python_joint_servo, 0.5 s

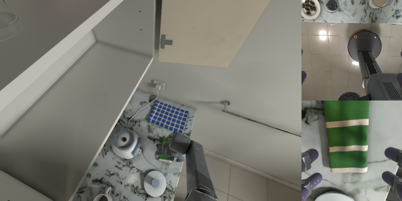R joints 110 -14 140 113 93 43 -104, 531 -455 961, 7 1 -100, -98 -19 -7, 104, tips 22 -62 176, 22 62 176, -22 61 176, -22 -62 176. L joints 5 134 33 98 -36 111 -59, 379 234 1616, 0 0 -100, 0 -100 0, 151, tips 22 88 176, 22 -88 176, -22 -88 176, -22 88 176. Torso joints 831. Camera 566 -247 1852, 20 -50 -85, -93 -38 0
right.servo_j([1.912, -0.237, 2.442, 1.965, 1.615, 0.748, -1.821])
right.gripper.move(0.104)
right.move_thumb(0.022, -0.062, 0.176)
right.move_index(0.022, 0.062, 0.176)
right.move_middle(-0.022, 0.061, 0.176)
right.move_ring(-0.022, -0.062, 0.176)
left.servo_j([0.092, 2.346, 0.578, 1.709, -0.626, 1.944, -1.033])
left.gripper.move(0.151)
left.move_thumb(0.022, 0.088, 0.176)
left.move_index(0.022, -0.088, 0.176)
left.move_middle(-0.022, -0.088, 0.176)
left.move_ring(-0.022, 0.088, 0.176)
torso.move(0.831)

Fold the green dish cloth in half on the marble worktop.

right.servo_j([1.869, -0.261, 2.407, 1.895, 1.486, 0.772, -1.666])
right.move_middle(-0.022, 0.062, 0.176)
left.servo_j([0.091, 2.347, 0.578, 1.708, -0.626, 1.944, -1.033])
